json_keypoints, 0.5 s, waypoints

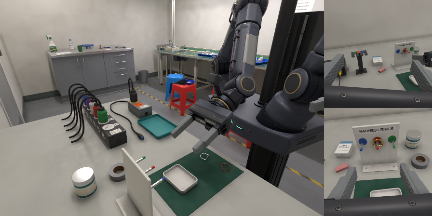R 525 209 143, 89 20 -41, 22 -98 0, 70. L 308 405 255, 100 -6 -7, -6 -99 -12, 110. Camera 721 527 403, -35 -84 -42, -92 39 -2
{"right": {"points": [418.6, 184.7, 192.6, 515.5, 252.6, 143.4, 535.4, 165.0, 143.5]}, "left": {"points": [188.1, 411.4, 263.8, 303.5, 340.3, 247.6, 311.7, 469.1, 262.8]}}

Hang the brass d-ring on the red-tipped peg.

{"done": true}
